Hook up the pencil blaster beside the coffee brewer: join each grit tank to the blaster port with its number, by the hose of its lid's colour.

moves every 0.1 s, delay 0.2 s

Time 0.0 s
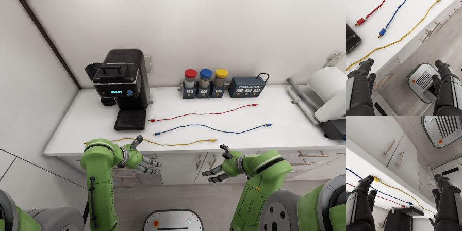C552 R549652306471588537438513422126t518426647i518574647m482574647r482426647e542641225 L470651312534587535572500431126t518574647i518426647m482426647r482574647e453641227

hold
B500498500
B500493500
B500485500
B500477500
B500469500
B500463500
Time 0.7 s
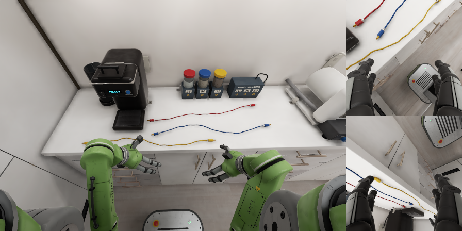C552 R549651306472588537438513422126t518426647i518574647m482574647r482426647e543641225 L471652313535587535572499431126t518574647i518426647m482426647r482574647e453641227

B500457500
B500452500
B500447500
B500444500
B500440499
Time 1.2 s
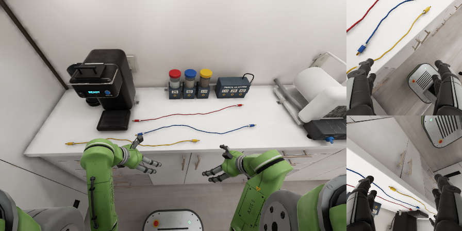C552 R549651306472588537438513423126t518426647i518574647m482574647r482426647e540641225 L470651312535587535572500431126t518574647i518426647m482426647r482574647e450641227

B500437499
B500436500
B500436500
B500436500
B500437500
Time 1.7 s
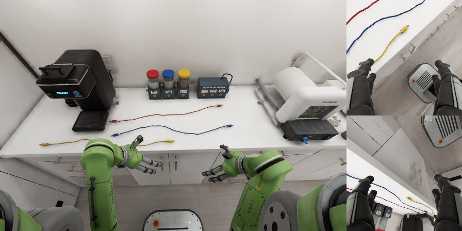C552 R549652306471588537438513422126t518426647i518574647m482574647r482426647e538641225 L470651312534587535572500431126t518574647i518426647m482426647r482574647e449641227

B500440500
B500443500
B500446500
B500451500
B500457499
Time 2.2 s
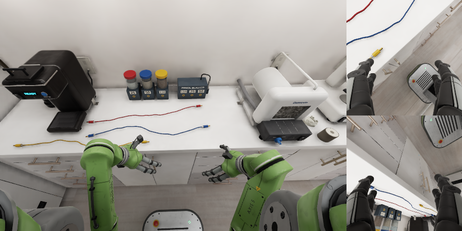C552 R548652306471588537438513422126t518426647i518574647m482574647r482426647e541641225 L469651312534587535572500431126t518574647i518426647m482426647r482574647e452641227

B500463499
B500469500
B500476500
B500483500
B500491500
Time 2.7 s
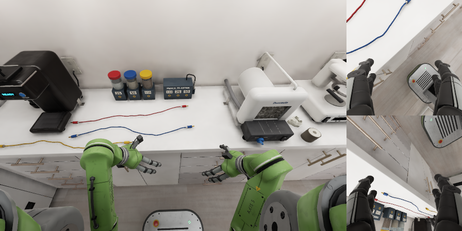C552 R548652306471588537438513422126t518426647i518574647m482574647r482426647e540641225 L469651312534587535572500431126t518574647i518426647m482426647r482574647e450641227

hold
hold
R508499501500502500500 L502500511501501498500t500498500i500502500m500502500r500498500
R522500502500505500500e494495507 L509499524502503497500t500492500i500508500m500508500r500492500
R532500503500507500500 L514498535503505496500t500488500i500512500m500512500r500488500
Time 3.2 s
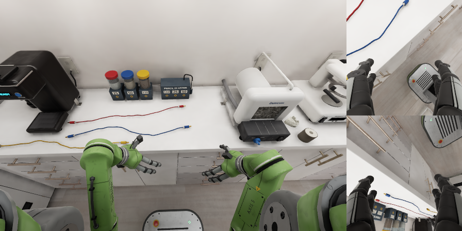C552 R549651306471588537438513423126t518426647i518574647m482574647r482426647e542641225 L470651313535587535572499431126t518574647i518426647m482426647r482574647e453641227

R539500505500509500500 L517498542504505495500t500489500i500511500m500511500r500489500e498507541
R545501506500510500500 L518498547504506494500t500492500i500511500m500511500r500489500e498507545
R548500506500511499500 L518498549504506494500t500494500i500511500m500511500r500489500
R550499505500512499500 L517498549505506494500t500495500i500511500m500511500r500489500
R551499504500512499500 L517498548505506494500t500495500i500511500m500511500r500489500
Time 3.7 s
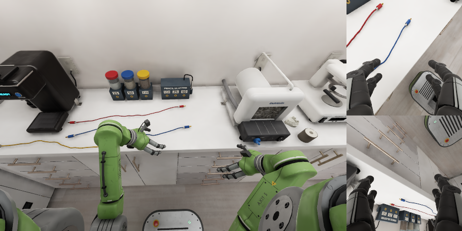C552 R569652309477588541427512433126t518426647i518574647m482574647r482426647e541640233 L478651335546581536565497424100t518559647i518442647m482442647r482558647e451643246

R551499504500512499500 L517497548505506494500t500493500i500511500m500511500r500489500
R551499505500512499500 L518497548505506494500t500492500i500511500m500511500r500489500
R551500506500512499500 L518498548505505493500t500491500i500512500m500512500r500488500
R551500506500512499500e527495516 L517498548505505493500t500491500i500512500m500512500r500488500e500496519
R551499505500513499500 L516498548505506494500t500491500i500505500m500505500r500495500e502486540
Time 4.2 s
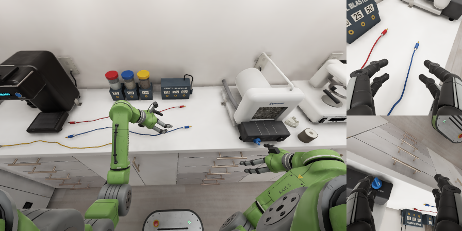C552 R597652312487588545414512451126t518426647i518574647m482574647r482426647e552639245 L489650362559573535554496416073t518548647i518459647m482459647r482541647e452640269

R550498505500513499500 L516497549505506494500t500491500i500505500m500505500r500495500
R547499505500511499500 L517497549505506494500t500489500
R542498505500510499500 L517498548505506494500t500493499i500514497m500514497r500486497
R535499505500509499500 L516502544505506494500t500498500i500502500m500502500r500498500
R528499504500508499500 L514506537505505493500t500495499i500505499m500505499r500495499
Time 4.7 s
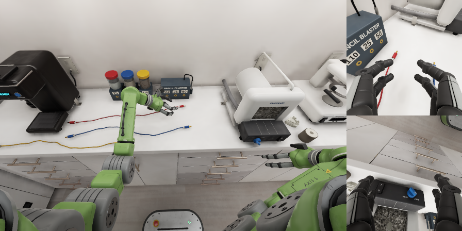C552 R625652315496588547405512470126t518426647i518574647m482574647r482426647e568637254 L499649388571563532543497410048t518533647i518469647m482469647r482531647e452631291

R521498502501506499500 L510509521505504494500t500498500i500495501m500495501r500505501
R514498500501504499500 L505511507504503496500
R507498499 L502510500
L501506499
hold
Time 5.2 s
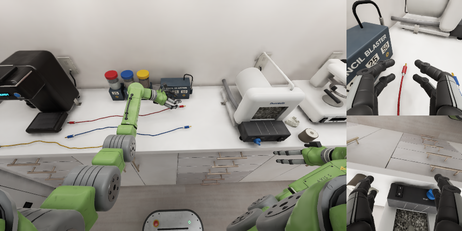C552 R637652316502588547403512481126t518426647i518574647m482574647r482426647e577636257 L505653401579554529535499406041t518529646i518472646m482472646r482528646e453618305

L500501499
hold
hold
hold
hold
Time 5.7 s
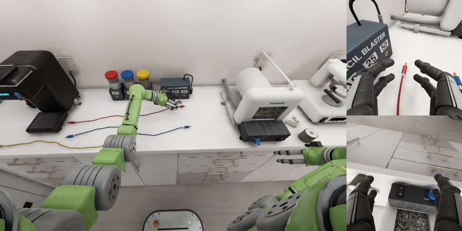C552 R638652317503588547403513481126t518426647i518574647m482574647r482426647e577636257 L506655402579553530535500406043t518529646i518470647m482470647r482530647e453619306

hold
L498498498
R499498498 L498498497
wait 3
L505504502t500498500i500503500m500503500r500497500
L511510505t500495500i500505500m500505500r500495500
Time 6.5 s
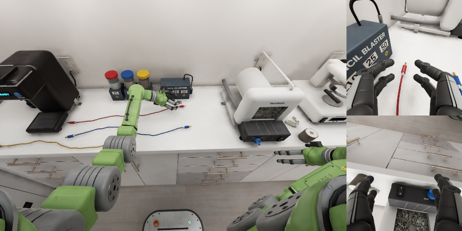C552 R638651316503588547403513481126t518426647i518574647m482574647r482426647e577636257 L505655401579553530535500406043t518529646i518470647m482470647r482530647e453619305

L511515505i500505500m500505500r500495500
L508518503t500495500i500505500m500505500r500495500
L504515501t500495500i500505500m500505500r500495500
L501510499501500500500t500499500i500501500m500501500r500499500
R498499498 L499504498t500491497i500513496m500513496r500487496
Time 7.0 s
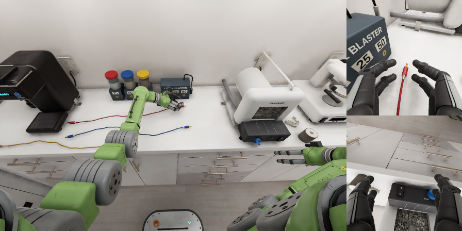C552 R638651316503588547403513481126t518426647i518574647m482574647r482426647e577636257 L510661404579553529535499406033t518524646i518476647m482476647r482524647e455615309

Lt500498500i500502500m500502500r500498500
Lt500492497i500512496m500512496r500488496
Lt500503502i500496502m500496502r500504502
L499500499
L499501499t500504502
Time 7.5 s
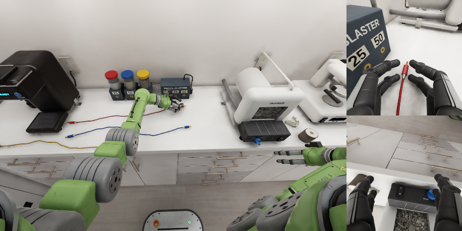C552 R638651316503588547403513481126t518426647i518574647m482574647r482426647e577636257 L511664404579553530535500406018t518518645i518483645m482483645r482517645e456614309

L499501498
L499501498
hold
Lm500498501r500502501
hold
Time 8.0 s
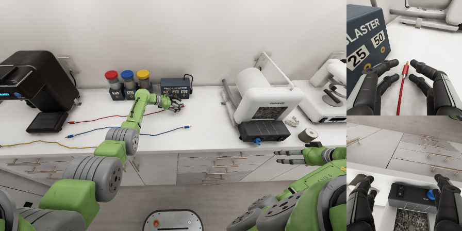C552 R638651316503588547403513481126t518426647i518574647m482574647r482426647e577636257 L510664404579553530535500406023t518520647i518480647m482481646r482519646e456613310

Lt500497500i500503500m500501501r500499501
L499500498t500495500i500505500m500504500r500496500
Lt500495500i500505500m500505500r500495500
Lt500495500i500505500m500506500r500494500
Lt500495500i500505500m500505500r500495500
Lt500495500i500505500m500506500r500494500
L499500498t500495500i500505500m500506500r500494500
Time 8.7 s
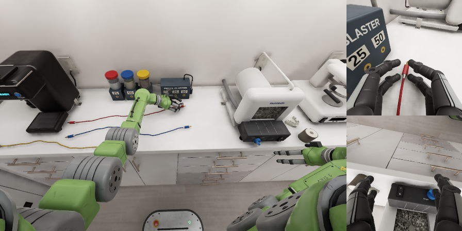C552 R638651316503588547403513481126t518426647i518574647m482574647r482426647e577636257 L510664404579553530535500406013t518514647i518485647m482485647r482515647e456613310

Lt500495500i500506500m500506500r500494500
Lt500495500i500506500m500502499r500498499
Lt500497499i500504498m500507497r500493497
Lt500486493i500520489m500523488r500477488
Lt500476485i500534477m500538476r500462476
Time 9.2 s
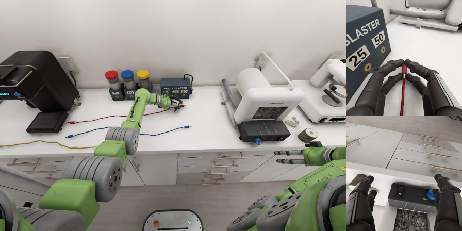C552 R638651316503588547403513481126t518426647i518574647m482574647r482426647e577636257 L510664404579553530535500406000t518507647i518492647m482490648r482511648e455613310

Lt500469478i500543466m500546464r500454464
Li500542466m500546464r500454464
hold
hold
L499489498500498500500
L499477498500494500500
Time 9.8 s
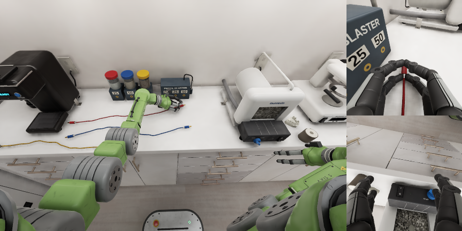C552 R638651316503588547403513481126t518426647i518574647m482574647r482426647e577636257 L510664404579553530535500406000t518504645i518495646m482491647r482509647e455613310

L499471498500489500500
L499474496500486500500
L499481496500484499500
L498489497500483499500
L497495497500482500500
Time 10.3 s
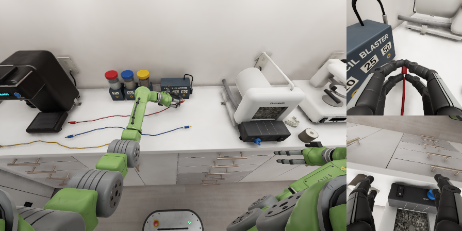C552 R638651316503588547403513481126t518426647i518574647m482574647r482426647e577636257 L510654404574554541549500413000t518504645i518495646m482492647r482509647e457623301

R499499500 L497498496501482500500
L497499496501482500500
L498499496500483500500
L498499496500483500500
L497500496500482500500
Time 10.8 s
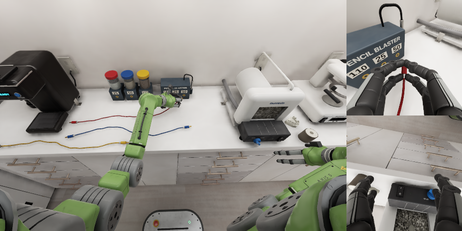C552 R638651316503588547403513481126t518426647i518574647m482574647r482426647e577636257 L509652403558553561572500431000t518504645i518495646m482492647r482509647e460632288

L497499497501482500500
L498499497501482500500
L498499496500482500500
L497500496500482500500
L497501498500482500500
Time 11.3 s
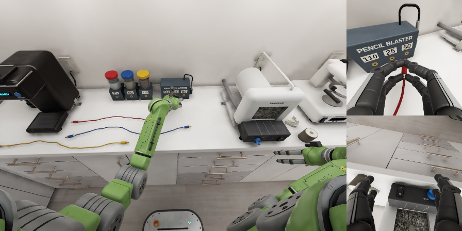C552 R638651317503588547403513481126t518426647i518574647m482574647r482426647e577636257 L507651402535553577591500458000t518504645i518495646m482492647r482509647e464636281

L497501499500482500500
L497503501500484500500
L498505503500486500500
L498507505500490500500
L499508506501494500500
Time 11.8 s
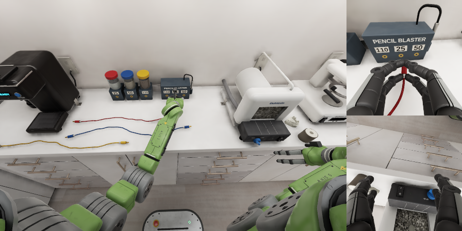C552 R638651317503588547403513481126t518426647i518574647m482574647r482426647e577636257 L505652402506553585600500493000t518504645i518495646m482492647r482509647e469635280

L499507505
L499504503500499500500
L498502501
hold
L499500499
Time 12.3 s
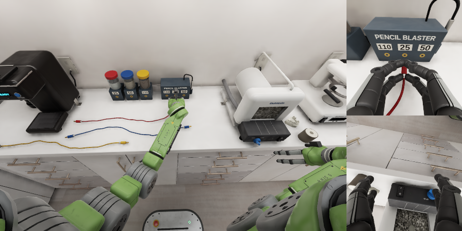C552 R638651316503588547403513481126t518426647i518574647m482574647r482426647e577636257 L505656405497553585600500503000t518504645i518495646m482492647r482509647e472633283

hold
hold
L499499503
L500499507500499500500
L500499509
L500499508500499500500
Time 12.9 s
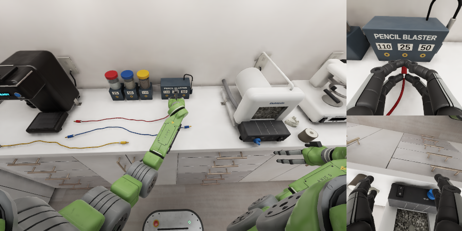C552 R638651317503588547403513481126t518426647i518574647m482574647r482426647e577636257 L504657406497553585600500503000t518504645i518495646m482492647r482509647e472633284

L499499508
L499499508
L499498508
L499499507
L499498505
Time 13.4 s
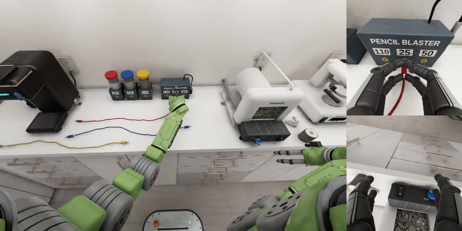C552 R638651316503588547403513481126t518426647i518574647m482574647r482426647e577636257 L505657411496553585600500505000t518504645i518495646m482492647r482509647e474629288

hold
hold
hold
hold
L499499503
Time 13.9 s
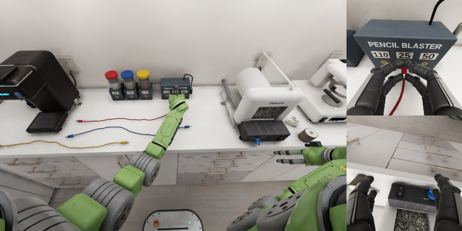C552 R638651317503588547403513481126t518426647i518574647m482574647r482426647e577636258 L505657414495553585600500505000t518504645i518495646m482491647r482509647e474628291

L499499506
L499498509
L499498511
L498498513
L498498515
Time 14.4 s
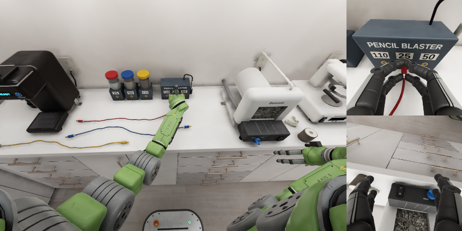C552 R638651317503588547403513481126t518426647i518574647m482574647r482426647e577636258 L505657415495554584600501505000t518504645i518495646m482491647r482509647e475627293

hold
hold
hold
R504500494499503500500 L499500505t500475482i500537471m500542469r500459469
R510500484499505500500 L499499500t500494494i500516489m500520488r500480488
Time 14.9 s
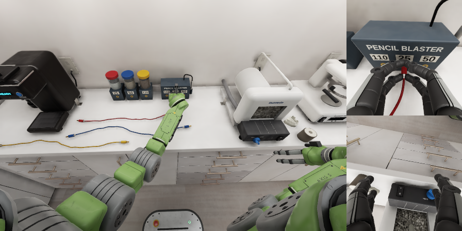C552 R638651318503588548403513481126t518426647i518574647m482574647r482426647e577636259 L505657417496554584600501505000t518504645i518495646m482491647r482509646e475625296

R515500476500507500500 L499499499t500517501i500487500m500490499r500510499
R517500470500509500500 L499498499t500525502i500475502m500479500r500521500
R518499465500510500500 L499492496501502500500t500522502i500475503m500476501r500524501
R519498464500510500500 L499486491501505500500m500483501r500517501
R516498468500509500500 L493482485500508500500m500494500r500506500
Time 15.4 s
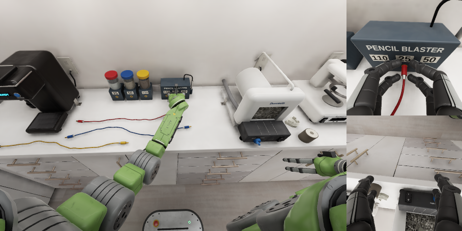C552 R645652304508588546401512493126t518426647i518574647m482574647r482426647e577636254 L505656415496553584600500505026t518523647i518481646m482479646r482521646e475626292

R513498475500507499500 L486480480500511500500
R509499482500505499500 L474486473500514500500m500501500r500499500e475522475
R505499488499504500500 L463493467499515500500e470525469
R502499494 L458497464499515500500m500501500r500499500e470521467
L458498463500515500500e472516467
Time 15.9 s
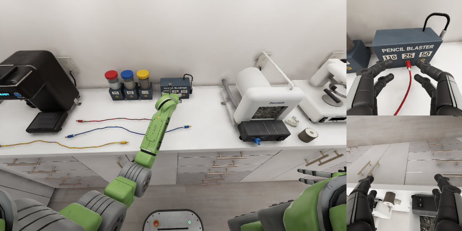C552 R653651291514588545401513507126t518426647i518574647m482574647r482426647e579636250 L497648405512553584599501485044t518530646i518470647m482469647r482531646e466633284

L458499462500515500500e476513469
L458499462499515500500e479510473
L458499463499515500500e482506477
L457499463499515500500e484504481
L457499463500515500500e486503485
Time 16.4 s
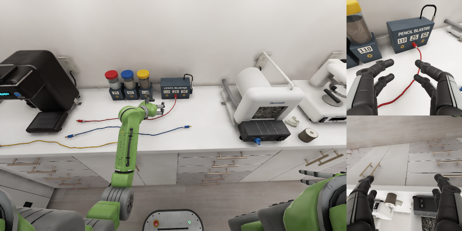C552 R654651290515588544401512508126t518426647i518574647m482574647r482426647e580636250 L476647385535554577591501458044t518530646i518470647m482470647r482530646e453642266

L458500463500516500500e487501491
L458500463499516500500e487500496
L457499464499515500500
L457499464499515500500
L458499463499515501500
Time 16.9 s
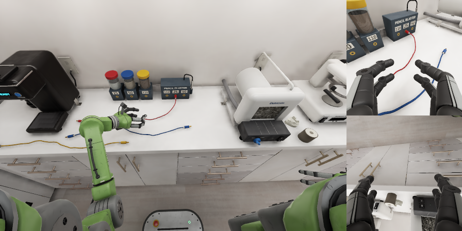C552 R654651291515588544401512508126t518426647i518574647m482574647r482426647e580636250 L454647364555554564576501435044t518530646i518470647m482470647r482530646e445644259

L458500463499515501500
L458500464498515500500
L462502466498516500500
L468506471499515500500
L482511484499511501500
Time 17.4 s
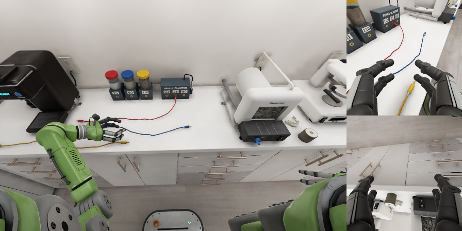C552 R654651291515588544401512508126t518426647i518574647m482574647r482426647e580636250 L433646344570555546555500416044t518530646i518470647m482470647r482530646e436640260

L497514495499508501500e496493505
L503511499e500496502
Re499500500 L503507500e502497500
L502504499
L501502499
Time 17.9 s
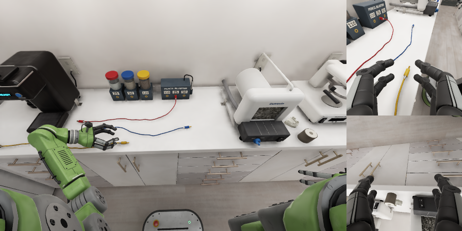C552 R654652291515588544401512508126t518426647i518574647m482574647r482426647e580636250 L428653338576556534541500409044t518530646i518470647m482470647r482530646e431637262

L499500499
hold
hold
hold
hold
hold
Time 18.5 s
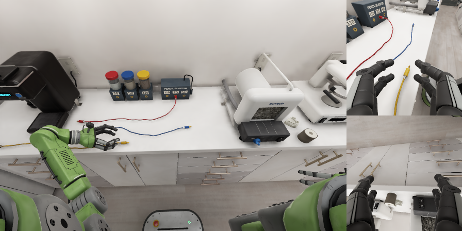C552 R654652291515588544401513508126t518426647i518574647m482574647r482426647e580636250 L428654339575556534541500409044t518530646i518470647m482470647r482530646e432637262

L500500499
R501500499 L501500499
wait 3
L503507500t500495500i500505500m500505500r500495500
L507515501
L508519501t500495500i500505500m500505500r500495500
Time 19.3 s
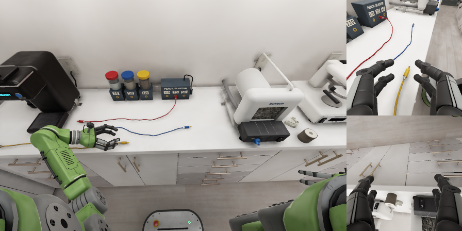C552 R654652291515588544401512508126t518426647i518574647m482574647r482426647e580636250 L428654339575556534541500409044t518530646i518470647m482470647r482530646e432637262

L506520500t500495500i500505500m500505500r500495500
L503517500t500496500i500505500m500505500r500495500
L501512499t500495500i500505500m500505500r500495500
Lt500496500i500505500m500505500r500495500
L499501499t500496500i500505500m500505500r500495500
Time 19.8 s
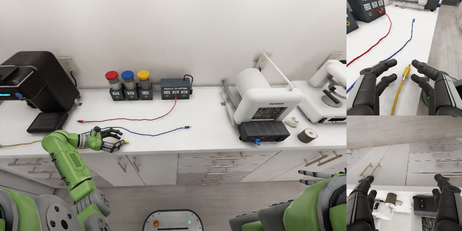C552 R654652291515588544401513508126t518426647i518574647m482574647r482426647e580636250 L432664340576556534541500409029t518522646i518477647m482477647r482523646e434640261

Lt500496500i500505500m500505500r500495500
Lt500496500i500505500m500505500r500495500
Lt500496500i500505500m500505500r500495500
Lt500496500i500505500m500505500r500495500
Lt500496500i500505500m500505500r500495500
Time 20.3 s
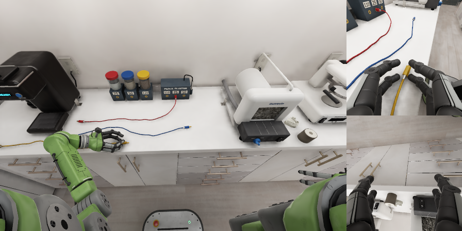C552 R654652291515588544401513508126t518426647i518574647m482574647r482426647e580636250 L432665340575556534541500409015t518516646i518485647m482484647r482516646e434641261

Lt500496500i500505500m500505500r500495500
Lt500496501i500506500m500500499r500500499
Lt500496500i500506500m500500499r500500499
Lt500495500i500506500
Lt500494500i500506500
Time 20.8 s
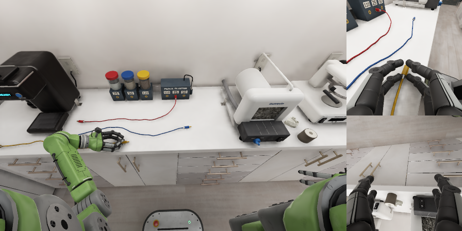C552 R654652291515588544401513508126t518426647i518574647m482574647r482426647e580636250 L431665340575556534541500409001t518509647i518492647m482487647r482512647e434641261

Li500506499
Lt500495499i500504498
Lt500495497i500509495m500506498r500494498
hold
Lt500494497i500511496m500506498r500494498
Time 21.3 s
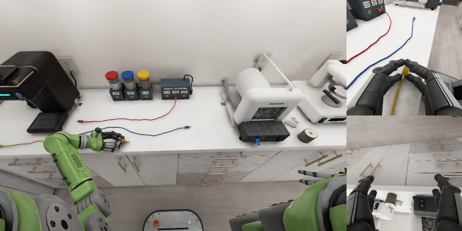C552 R654652291515588544401513508126t518426647i518574647m482574647r482426647e580636250 L432665340575556534541500409000t518506648i518494649m482487647r482513647e434641261

Lt500488495i500518492m500513495r500487495
Lr500488496
Lt500487494i500519491m500513495r500488495
Li500520490m500514494r500487494
Lt500486493i500521489m500515493r500486493
